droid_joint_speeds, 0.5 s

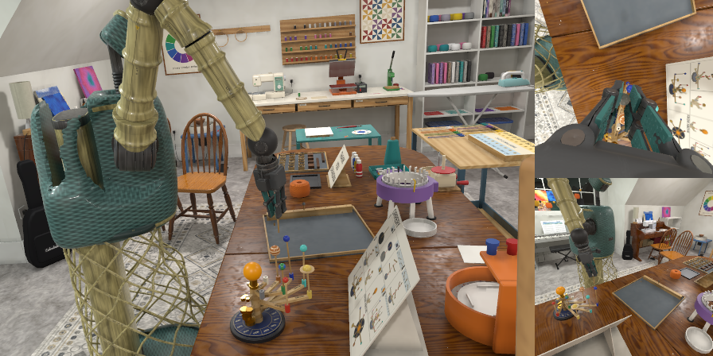R joints 170 25 -30 136 -14 -20 -65, 462 -453 1040, 15 13 -98, 67 -74 1, 14. Torso joints 677. Base. Camera 133 -1646 1560, 24 92 -32, 96 -27 -8

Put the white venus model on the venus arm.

[0.01, -0.13, -0.49, -0.08, 0.74, -0.22, -1.43, 1.00, 0.001, 0.000, 0.000, 0.000]
